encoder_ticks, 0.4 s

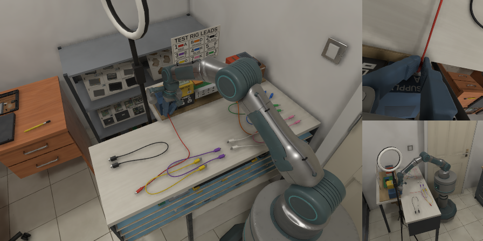R joints -1 48 72 11 51 7, 742 49 50, 14 16 -98, 20 96 18, 7. Torso joints 135. Base. Camera 21 463 873, 56 -39 -73, -62 -78 -6
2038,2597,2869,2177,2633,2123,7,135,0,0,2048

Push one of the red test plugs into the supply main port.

2037,2593,2878,2173,2609,2122,5,135,0,0,2048
